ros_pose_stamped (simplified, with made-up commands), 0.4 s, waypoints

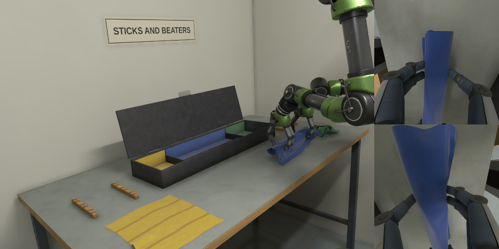R 349 -96 871, 0 0 -100, -100 0 0, 53, tips 0 -47 145, 12 24 147, -12 24 147. L 355 106 871, 0 0 -100, 100 0 0, 41, tips 0 30 145, 12 -28 147, -12 -28 147. Base. Camera -282 1231 1295, 72 -66 -24, -69 -72 -8
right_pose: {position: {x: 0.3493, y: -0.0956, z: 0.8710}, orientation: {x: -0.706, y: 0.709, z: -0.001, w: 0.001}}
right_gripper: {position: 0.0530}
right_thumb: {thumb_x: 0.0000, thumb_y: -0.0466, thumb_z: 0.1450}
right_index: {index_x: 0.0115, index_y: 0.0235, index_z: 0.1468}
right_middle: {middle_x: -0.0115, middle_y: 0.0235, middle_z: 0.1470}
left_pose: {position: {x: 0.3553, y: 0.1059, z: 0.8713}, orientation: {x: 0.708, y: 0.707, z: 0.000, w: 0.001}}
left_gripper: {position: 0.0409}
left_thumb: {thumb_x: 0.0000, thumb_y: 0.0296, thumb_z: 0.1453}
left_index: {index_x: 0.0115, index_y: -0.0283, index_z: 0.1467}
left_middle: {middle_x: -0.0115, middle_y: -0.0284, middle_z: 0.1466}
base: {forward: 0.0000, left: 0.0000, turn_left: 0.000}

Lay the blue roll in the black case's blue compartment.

right_pose: {position: {x: 0.3552, y: -0.0948, z: 0.8929}, orientation: {x: -0.706, y: 0.709, z: -0.002, w: 0.003}}
right_gripper: {position: 0.0389}
right_thumb: {thumb_x: 0.0000, thumb_y: -0.0358, thumb_z: 0.1445}
right_index: {index_x: 0.0115, index_y: 0.0142, index_z: 0.1439}
right_middle: {middle_x: -0.0115, middle_y: 0.0146, middle_z: 0.1439}
left_pose: {position: {x: 0.3653, y: 0.1060, z: 0.8931}, orientation: {x: 0.708, y: 0.706, z: 0.000, w: 0.001}}
left_gripper: {position: 0.0268}
left_thumb: {thumb_x: 0.0000, thumb_y: 0.0187, thumb_z: 0.1427}
left_index: {index_x: 0.0115, index_y: -0.0195, index_z: 0.1449}
left_middle: {middle_x: -0.0115, middle_y: -0.0203, middle_z: 0.1448}
base: {forward: 0.0000, left: 0.0005, turn_left: 0.000}
